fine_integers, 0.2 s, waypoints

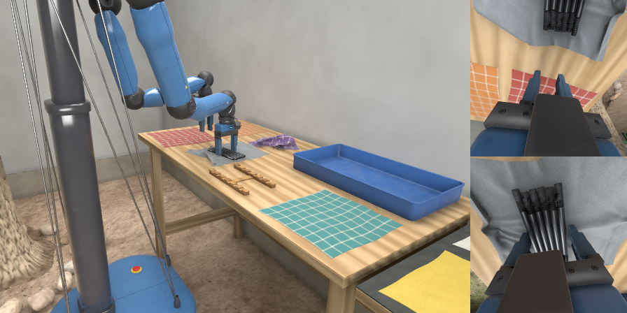R 481 15 16, -1 0 -100, 99 17 -1, 77. L 467 173 82, 1 1 -100, -100 -8 -1, 32. Base. Camera -263 -1201 478, 52 79 -32, 84 -54 1
48117,1526,1626,-20240,-24010,105,7669,46728,17260,8173,-23026,21208,4,3208,0,0,0

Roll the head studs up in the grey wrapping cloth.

48433,1611,1593,-20509,-23793,43,7352,46732,17264,8170,-23027,21209,5,3208,4,6,-2
